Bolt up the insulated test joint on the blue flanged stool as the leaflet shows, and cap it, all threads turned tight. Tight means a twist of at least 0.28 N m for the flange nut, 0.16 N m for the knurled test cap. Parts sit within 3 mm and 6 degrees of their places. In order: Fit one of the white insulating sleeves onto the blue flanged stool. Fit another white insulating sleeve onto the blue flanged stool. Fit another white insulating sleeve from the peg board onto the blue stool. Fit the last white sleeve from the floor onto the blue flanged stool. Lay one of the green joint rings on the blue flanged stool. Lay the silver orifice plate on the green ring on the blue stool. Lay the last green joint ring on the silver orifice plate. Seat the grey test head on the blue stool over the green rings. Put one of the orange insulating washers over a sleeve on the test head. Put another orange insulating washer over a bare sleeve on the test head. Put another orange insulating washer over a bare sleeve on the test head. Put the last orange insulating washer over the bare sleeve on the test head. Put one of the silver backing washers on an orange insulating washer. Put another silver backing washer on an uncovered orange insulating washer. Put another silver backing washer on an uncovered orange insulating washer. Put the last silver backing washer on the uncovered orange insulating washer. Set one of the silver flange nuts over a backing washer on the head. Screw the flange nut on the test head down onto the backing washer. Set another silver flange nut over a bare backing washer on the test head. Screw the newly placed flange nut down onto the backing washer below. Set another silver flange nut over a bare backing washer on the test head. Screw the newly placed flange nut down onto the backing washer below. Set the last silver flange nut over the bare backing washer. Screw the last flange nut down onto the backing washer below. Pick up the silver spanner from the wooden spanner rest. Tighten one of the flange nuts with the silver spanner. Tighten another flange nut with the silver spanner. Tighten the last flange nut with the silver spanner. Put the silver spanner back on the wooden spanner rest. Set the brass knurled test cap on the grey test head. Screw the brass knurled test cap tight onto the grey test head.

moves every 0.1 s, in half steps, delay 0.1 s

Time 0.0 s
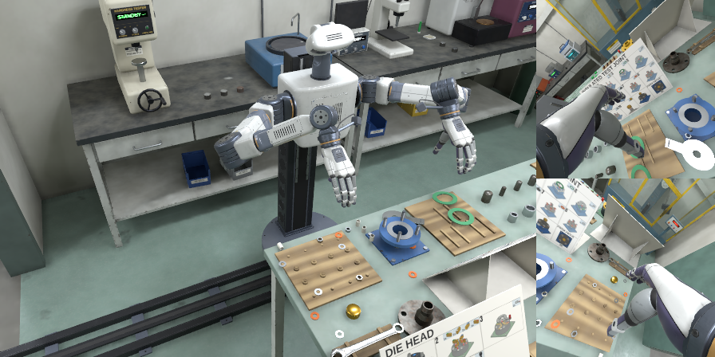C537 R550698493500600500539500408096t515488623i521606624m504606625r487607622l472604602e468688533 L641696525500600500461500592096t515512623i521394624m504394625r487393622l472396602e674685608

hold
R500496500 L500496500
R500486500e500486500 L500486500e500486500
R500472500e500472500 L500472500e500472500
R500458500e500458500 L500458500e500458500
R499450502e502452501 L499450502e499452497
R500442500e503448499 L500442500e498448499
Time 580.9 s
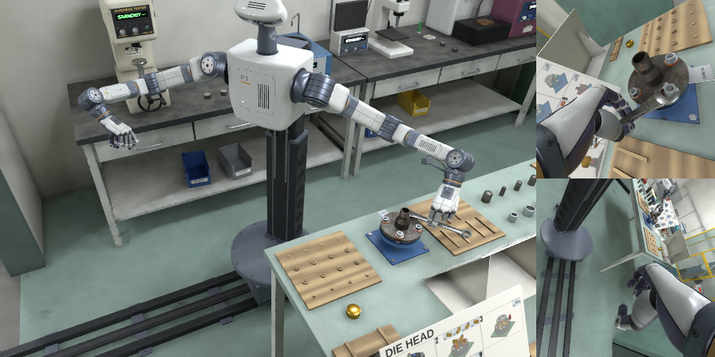C537 R356728595495597475598500481022t516521607i517572608m507544574r490540566l478539560e374697675 L637750511500600500557500582014t515468624i523438625m506438625r490457556l478458551e613710598

hold
hold
Lt501477492
L501500498
hold
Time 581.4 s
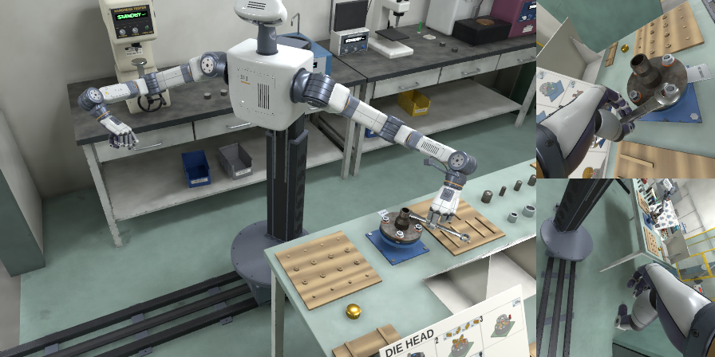C537 R356728595495597475598500481022t516521607i517572608m507544574r490540566l478539560e374697675 L636750510500600500560500580014t515467624i523438625m506438625r490457556l478458551e614709597

L503500499
L504500500500498500500
L509500500500496500500
L512500499500494500500
L512498499
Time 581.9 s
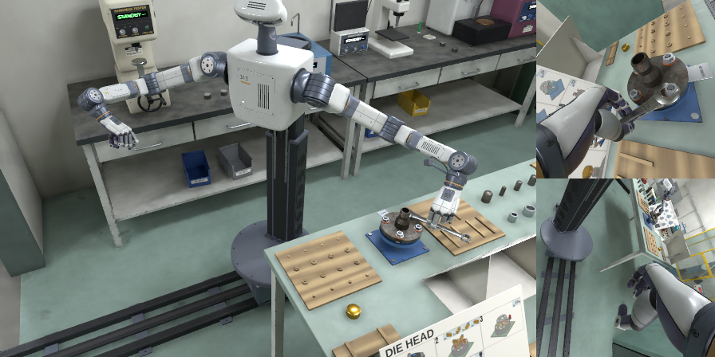C537 R357728595495597475598500481022t516521607i517572608m507544574r490540566l478539560e374697675 L638751510500600500559500581014t514467624i523438625m506438625r490457556l478458551e614709597

L509498500500496500500
hold
hold
hold
L511498501501496498500
L522498506501492498500
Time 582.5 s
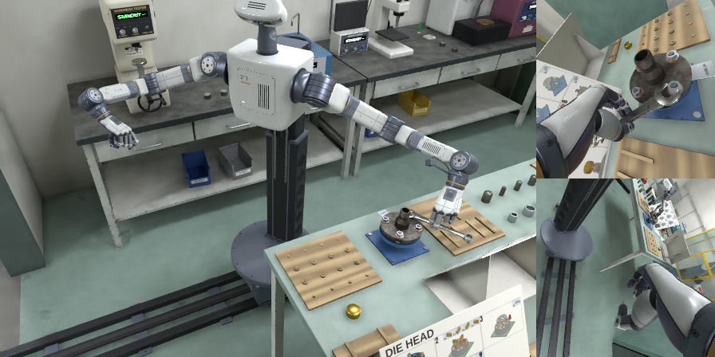C537 R357728595495597475598500481022t516521607i517572608m507544574r490540566l478539560e374697675 L639750510500600500557500582014t514467624i522438625m506438625r490457556l478458551e614709597

L525498517500480500500
L519500529500470500500
L513498537500462500500
L512498539500460500500
L510498540500460500500
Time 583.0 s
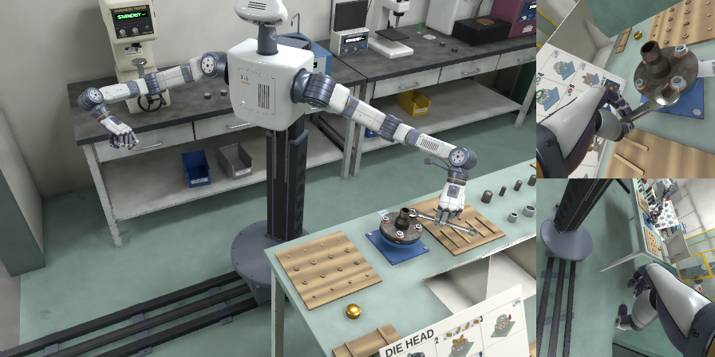C537 R357728595495597475598500480022t516521607i517572608m507544574r490540566l478539560e374697675 L644750516500600500538500593014t514467624i522438625m506437625r490457556l478458551e611711605

L507498541500462500500
L504500542500460500500
L502500541500460500500t503478492i499510497m500509497
L500498542500460500500
L496498540500462500500
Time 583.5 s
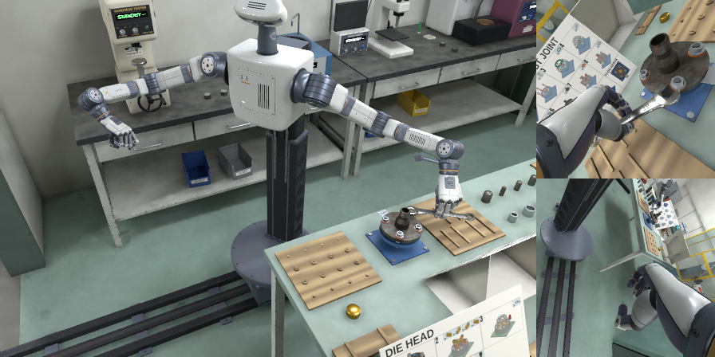C537 R357728595495597475598500480022t516521607i517572608m507544574r490540566l478539560e374697675 L645750526500600500505500600014t514467624i523438625m507437625r490457556l478458551e604714617

L494498541500462500500
L489500541500460500500m499510495
L487498540500460500500
L486498538500462500500
L490498531500470500500
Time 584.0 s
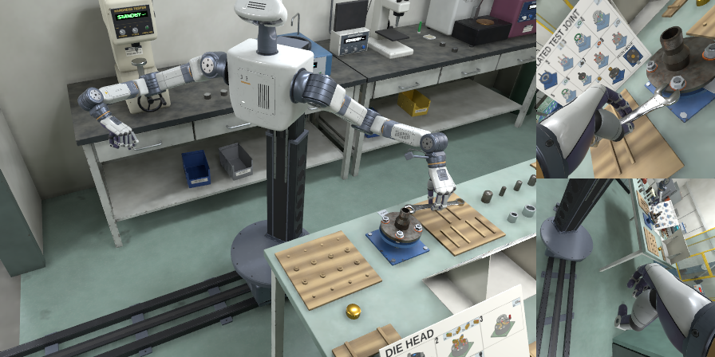C537 R357728595495597475598500480022t516521607i517572608m507544574r490540566l478539560e374697675 L643750536500600500472500596014t514467624i523437625m507437625r490457556l478458551e594718628

L491500523500478500500
L495500511502488501500
hold
hold
hold
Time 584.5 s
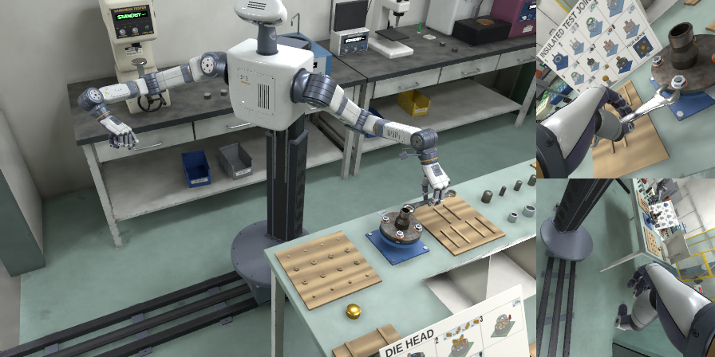C537 R357728595495597475598500481022t516521607i517572608m507544574r490540566l478539560e374697675 L642750540500600500459500591014t514467624i523437625m507437625r490457556l478458551e591719630

hold
hold
hold
L494500495498498499500
L490498489498496499500
L486498487
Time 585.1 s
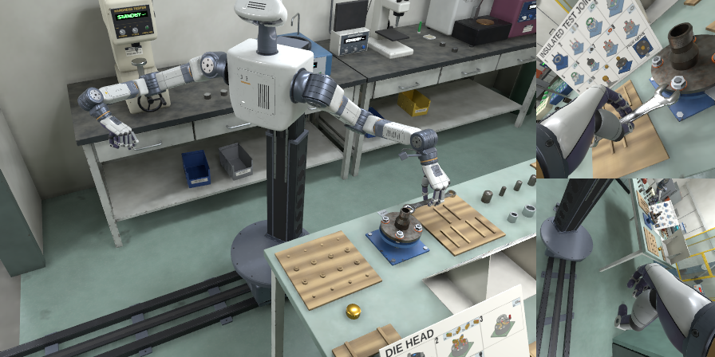C537 R357728595495597475598500481022t516521607i517572608m507544574r490540566l478539560e374697675 L641750538500600500458500591014t514467624i523437625m507437625r490457556l478458551e591720629

L489498490
L492500494
Lt504478492m499510497
hold
hold
L495498497
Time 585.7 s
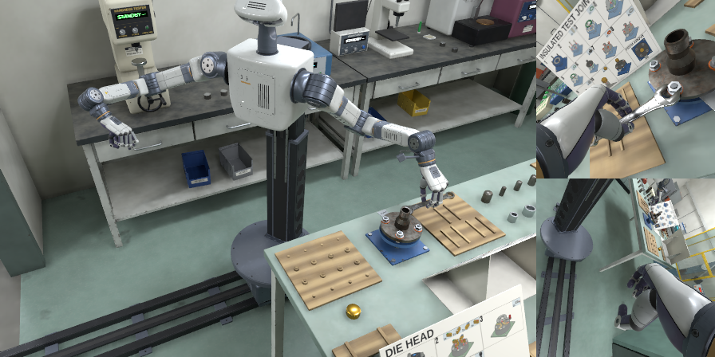C537 R357728595495597475598500481022t516521607i517572608m507544574r490540566l478539560e374697675 L640750537500600500458500591014t514467624i523438625m506437625r490457556l478458551e591720629

L492498494
L490498493
L491498491
L492498494
hold
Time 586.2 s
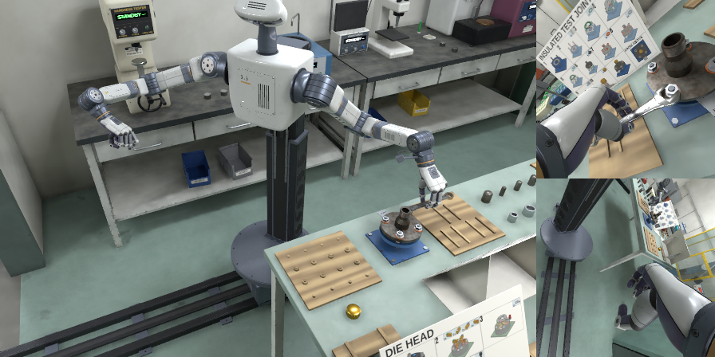C537 R357728595495597475598500481022t516521607i517572608m507544574r490540566l478539560e374697675 L638750536500600500457500591014t514467624i523438625m506437625r490457556l478458551e591721629

hold
hold
L505500489500514500500
L509500477500526500500
L508498479500524500500
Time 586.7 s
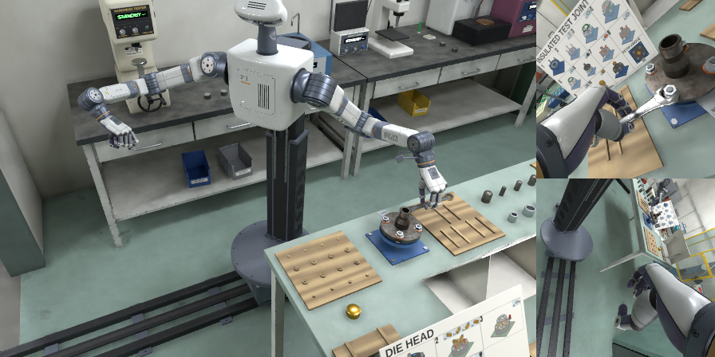C537 R356728595495597475598500481022t516521607i517572608m507544574r490540566l478539560e374697675 L638750534500600500465500594014t514467624i523438625m506437625r490457556l478458551e593719627

hold
L501498498
hold
hold
L503500490500512500500
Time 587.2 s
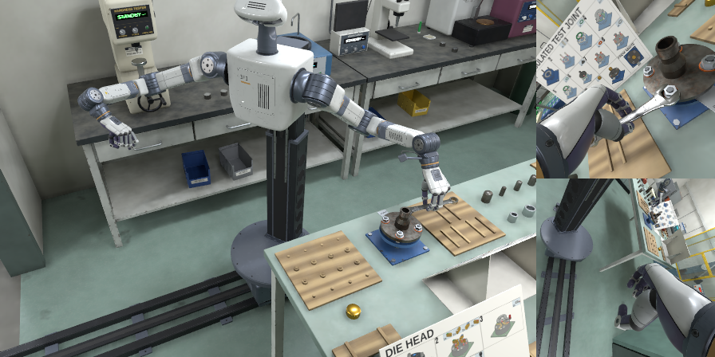C537 R356728595495597475598500480022t516521607i517572608m507544574r490540566l478539560e374697675 L639750533500600500470500595014t514467624i523438625m506437625r490457556l478458551e595719626

L505500480500522500500
L504498482500520500500
L503498490
L501498498500502500500
L500498500
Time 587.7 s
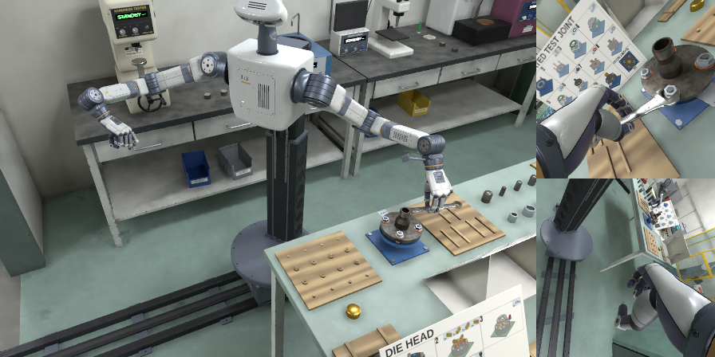C537 R357728595495597475598500481022t516521607i517572608m507544574r490540566l478539560e374697675 L640750530500600500481500598014t515467624i523438625m506438625r490457556l478458551e598717624

hold
L501500494500506500500
L503500484500518500500
L503498479500522500500
hold
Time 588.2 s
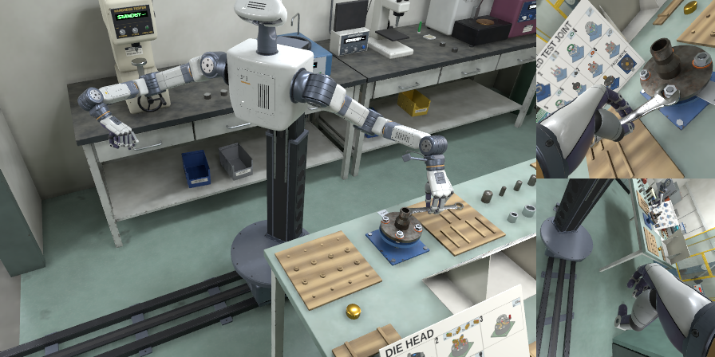C537 R357728595495597475598500481022t516521607i517572608m507544574r490540566l478539560e374697675 L640750528500600499490501599014t515467624i523438625m506438625r490457556l478458551e600716622

hold
L500500500500500500500
hold
L499500497500502500500
L501500489500512500500
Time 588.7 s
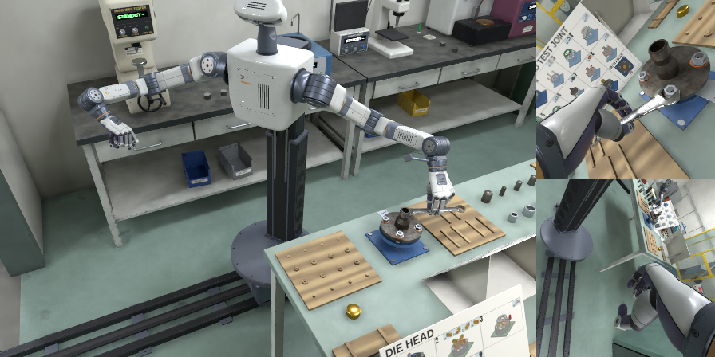C537 R357728595495597475598500481022t516521607i517572608m507544574r490540566l478539560e374697675 L640750527500600499492501600014t515467624i523438625m506438625r490457556l478458551e601716621

L501500480500522500500
L502498481500520500500
L501498489
hold
hold
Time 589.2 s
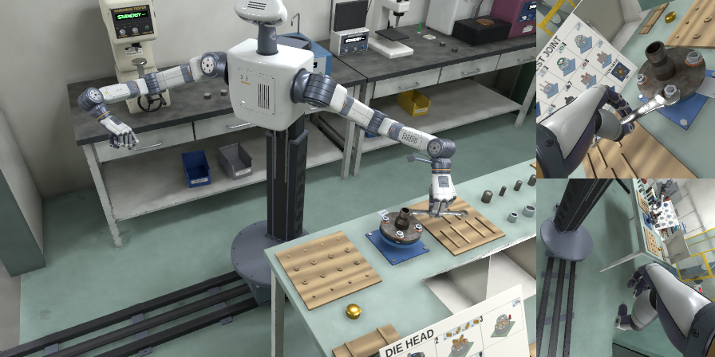C537 R357728595495597475598500481022t516521607i517572608m507544574r490540566l478539560e374697675 L640750524500600499504501600014t515467624i523438625m506438625r490457556l478458551e604714618

L499500488500512500500
L499500479500522500500
L499500479500520500500
hold
hold
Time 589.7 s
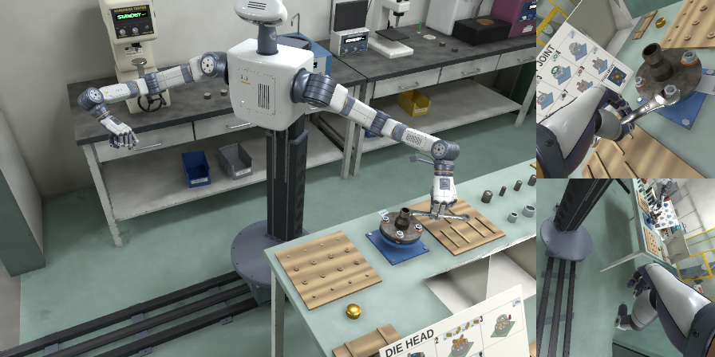C537 R357728595495597475598500481022t516521607i517572608m507544574r490540566l478539560e374697675 L640750522500600499514501599014t515467624i523438625m506438625r490457556l478458551e606713615

hold
L498498490500512500500
L496498480502524501500i500509497m499510495
L498498481502520501500
L498500490
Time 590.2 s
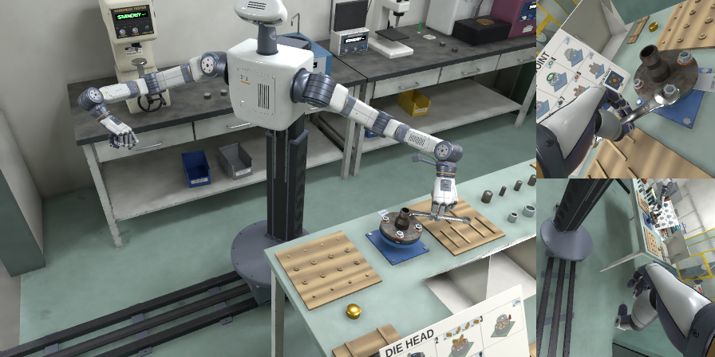C537 R357728595495597475598500481022t516521607i517572608m507544574r490540566l478539560e374697675 L640750519500600500525500597014t515468624i524438625m505438625r490457556l478458551e608712611

hold
hold
L500498500500500500500
L499500493500508500500
L496500485500520500500
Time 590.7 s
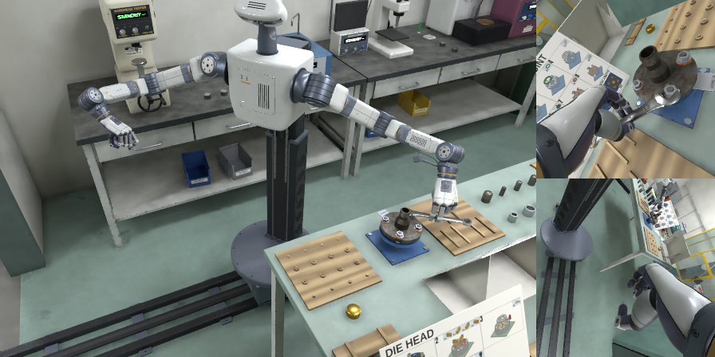C537 R357728595495597475598500481022t516521607i517572608m507544574r490540566l478539560e374697675 L640750519500600500527500596014t515468625i524438625m505438625r490457556l478458551e609712611

L494498480500522500500
hold
Lm500508497
hold
hold
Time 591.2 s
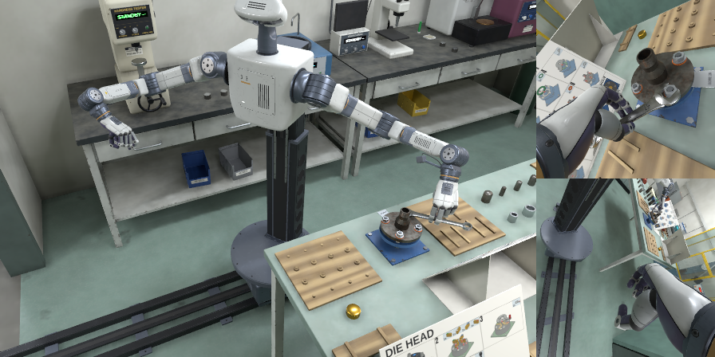C537 R357728595495597475598500481022t516521607i517572608m507544574r490540566l478539560e374697675 L639750516500600500536500593014t515468625i524438625m505438625r490457556l478458551e610711607

L496500489501514498500
L492500480501524498500
L492500480500520500500
hold
hold
